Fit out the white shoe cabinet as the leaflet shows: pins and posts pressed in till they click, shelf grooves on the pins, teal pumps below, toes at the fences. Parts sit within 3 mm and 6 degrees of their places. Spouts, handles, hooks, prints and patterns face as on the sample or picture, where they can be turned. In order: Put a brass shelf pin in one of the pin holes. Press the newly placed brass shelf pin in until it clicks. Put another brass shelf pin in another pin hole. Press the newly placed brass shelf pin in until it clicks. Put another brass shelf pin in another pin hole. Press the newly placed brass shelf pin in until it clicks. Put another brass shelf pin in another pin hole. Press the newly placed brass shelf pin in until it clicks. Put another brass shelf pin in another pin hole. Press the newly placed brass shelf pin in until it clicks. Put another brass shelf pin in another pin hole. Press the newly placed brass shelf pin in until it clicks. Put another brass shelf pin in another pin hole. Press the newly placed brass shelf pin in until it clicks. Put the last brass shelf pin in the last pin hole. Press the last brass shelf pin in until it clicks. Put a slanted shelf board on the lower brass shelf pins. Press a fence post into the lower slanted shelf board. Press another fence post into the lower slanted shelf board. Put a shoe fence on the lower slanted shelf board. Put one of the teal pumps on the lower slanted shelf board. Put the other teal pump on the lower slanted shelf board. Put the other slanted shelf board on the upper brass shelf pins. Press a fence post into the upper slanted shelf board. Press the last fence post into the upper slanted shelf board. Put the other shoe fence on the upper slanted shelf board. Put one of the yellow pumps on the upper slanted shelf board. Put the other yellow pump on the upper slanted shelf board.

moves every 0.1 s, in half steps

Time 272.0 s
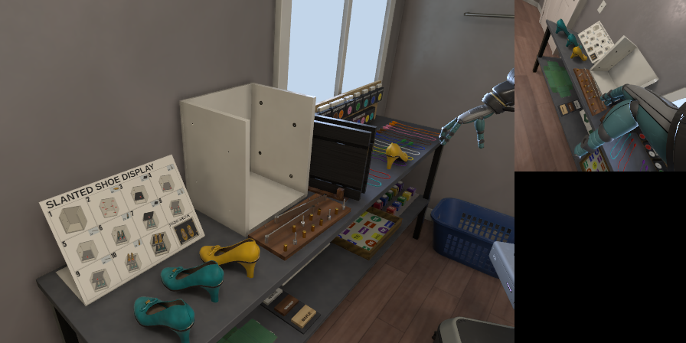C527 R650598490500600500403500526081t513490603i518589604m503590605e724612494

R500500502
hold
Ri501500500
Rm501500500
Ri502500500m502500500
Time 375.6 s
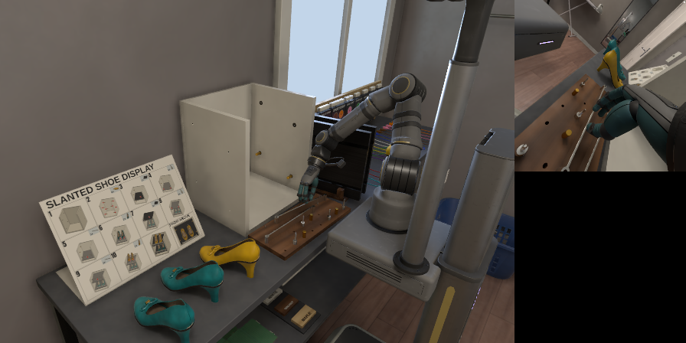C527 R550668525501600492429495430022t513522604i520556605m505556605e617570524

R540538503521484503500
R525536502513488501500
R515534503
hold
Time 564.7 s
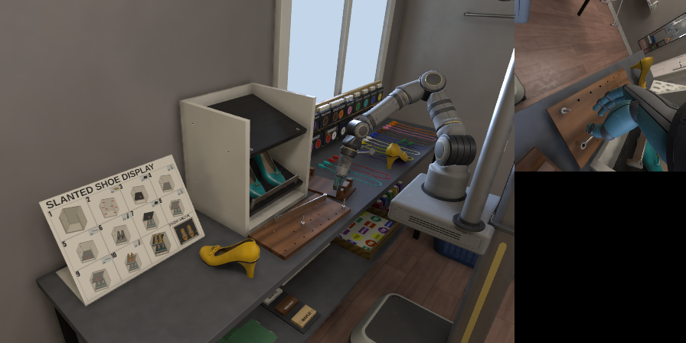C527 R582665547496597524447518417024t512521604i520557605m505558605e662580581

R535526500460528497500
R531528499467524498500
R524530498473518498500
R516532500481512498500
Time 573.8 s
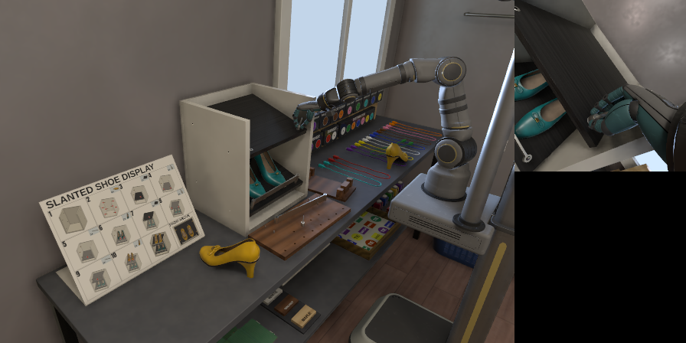C527 R543614568476595520414470541006t512529605i520547605m505548606e653558542

hold
hold
R499504502t503512496m500495498
R499506504t503514495i498492497
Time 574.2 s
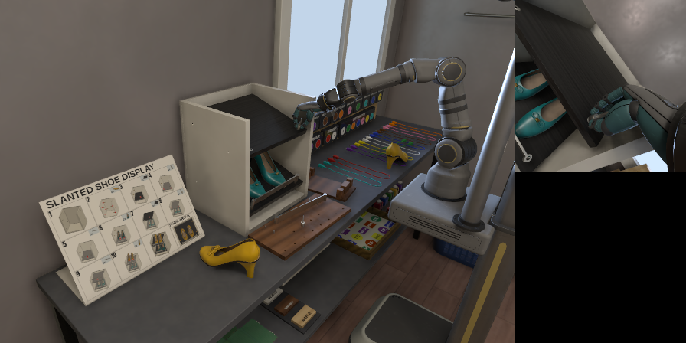C527 R543614568476595520414470541006t512529605i520547605m505547606e653558542

R499510504
R499510504m500495497
R499510504
R499510504
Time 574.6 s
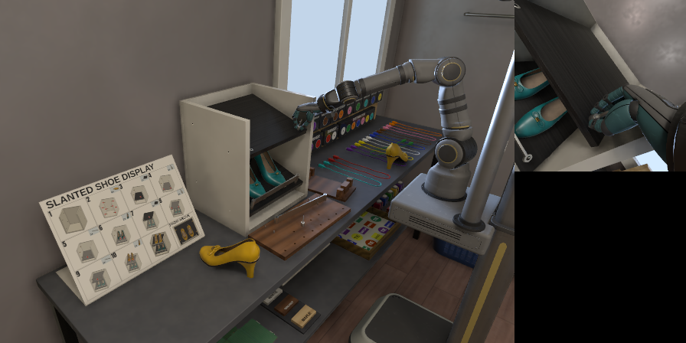C527 R543615568476595520414469541006t512529604i520547605m506547605e653558543

hold
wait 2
Rt501507498i499496499m500497499
R499502502t500499500i500499500m500499500
Ri500501500m500501500
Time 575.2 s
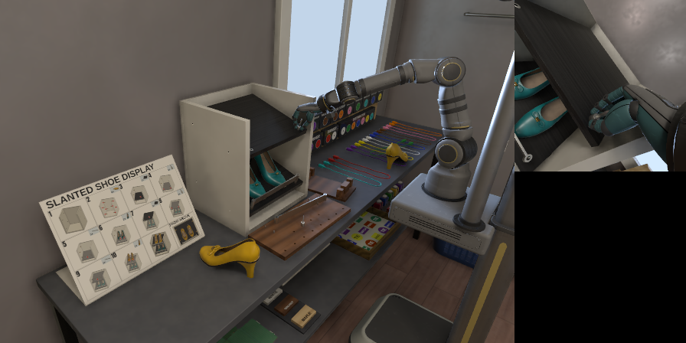C527 R543615568476595520414469541007t512528604i520548606m506547605e653558543

Rt500499500i500502500m500502500
R502494501t500498500i500503500m500503500
R504484499t500497500i500503500m500504500
R507468496t501492500i500508500m500509500
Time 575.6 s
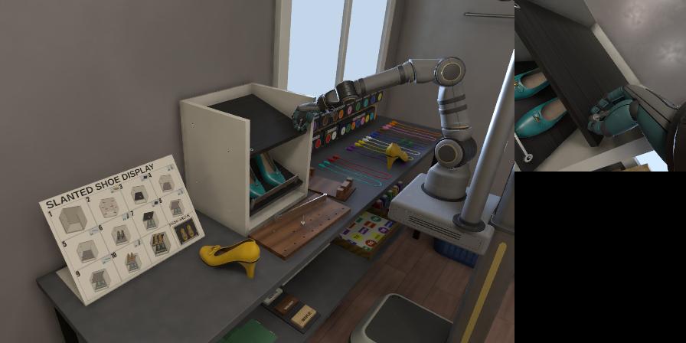C527 R543615568476595519414470541013t512526605i520551606m506550605e653558542

R510454491t501494500m500507500
R512442479498498499500t501497500
R512442464497496495500
R504476437491494486500
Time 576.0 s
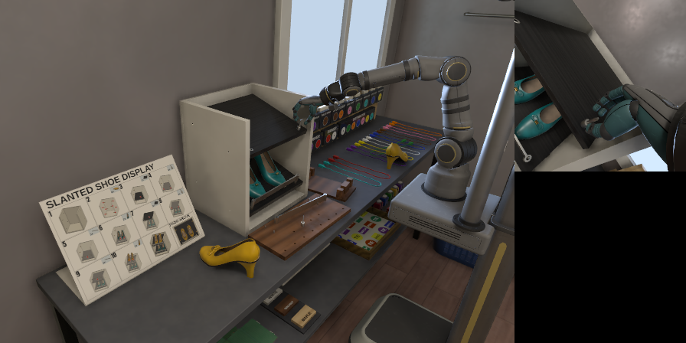C527 R544607566476595519414471541024t513521605i520558606m506557605e656557539

R497522417487490478500e482508519
R503572409482488475500
R515600414482488477500
R530610425483490481500
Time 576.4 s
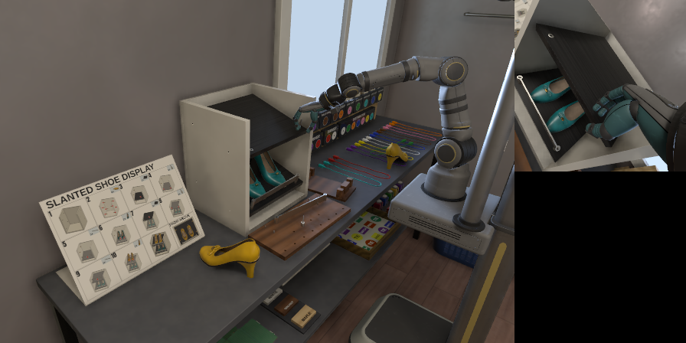C527 R545614552487599510409484538024t513521605i520558606m506557605e654558542

R536610434486492483500
R533598447488492484500
R527582459491494486500
R519564469491494488500
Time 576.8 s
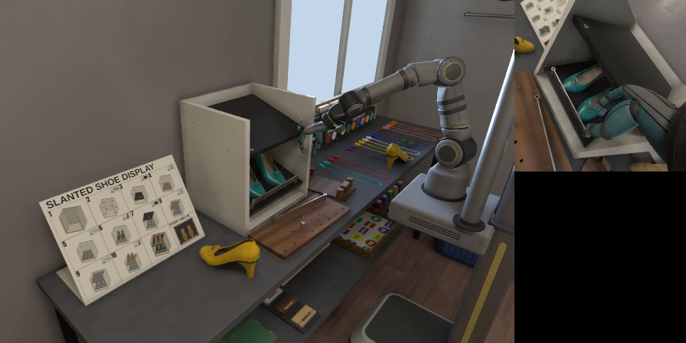C527 R550630543495600503406494535024t513521605i520558606m506557605e652558542

R515548476493496489500
R509530486
R504516493497498495500
hold
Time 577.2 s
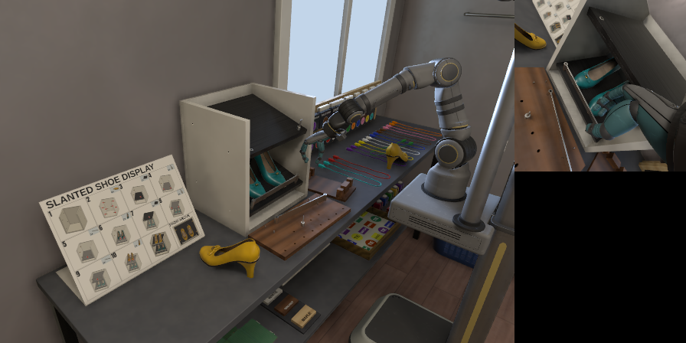C527 R552636539500600501406499533024t513521605i520558606m506557605e650559543

hold
hold
hold
B500504500
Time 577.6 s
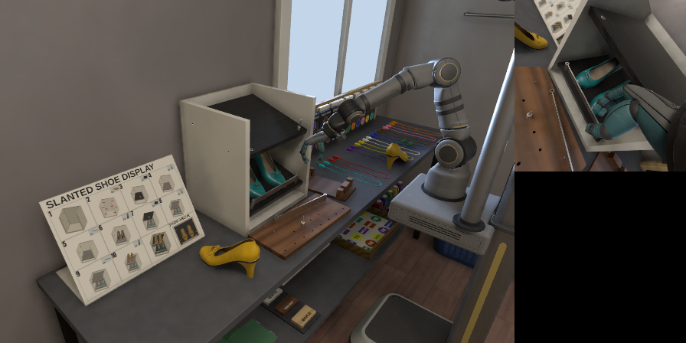C527 R552636539500600500406500533024t513521605i520558606m506557605e650559544

B500516500
B501529500
B501534500
B501527500
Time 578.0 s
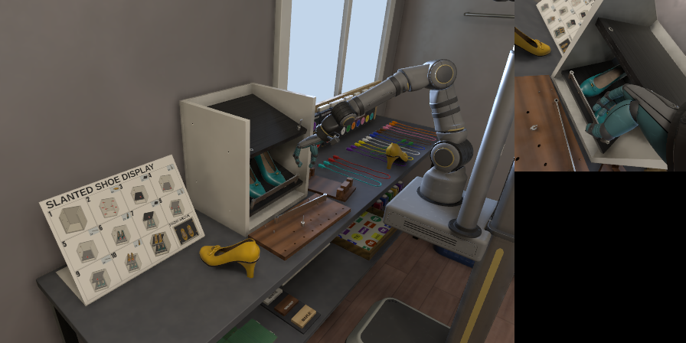C527 R544636531500600500405500533024t513521605i520558606m506557605e643559537

hold
hold
hold
hold
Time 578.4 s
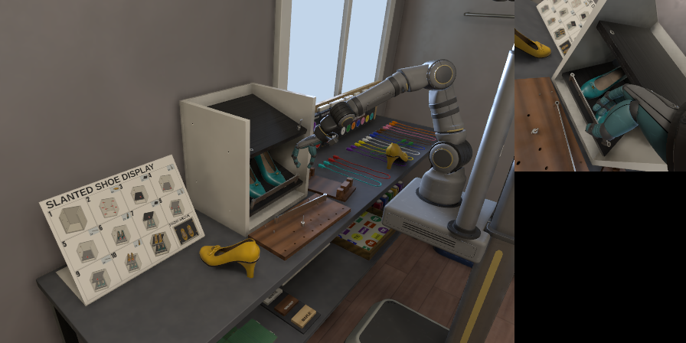C527 R544636530500600500406500533024t513521605i520558606m506557605e641559534

hold
hold
hold
R499504494
R496510484
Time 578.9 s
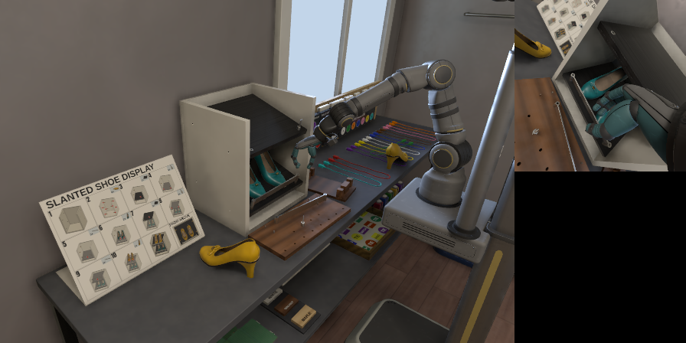C527 R543636530500600500406500533024t513521605i520558606m506557605e641559535

R496520474
R497532468
R497552460
R497574453
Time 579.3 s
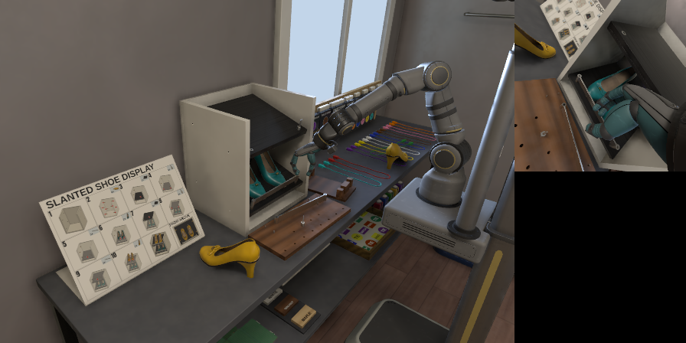C527 R543642524500600500406500533024t513521605i520558606m506557605e638560534

R499602453
R504620456
R513626466
R519618477e444534497
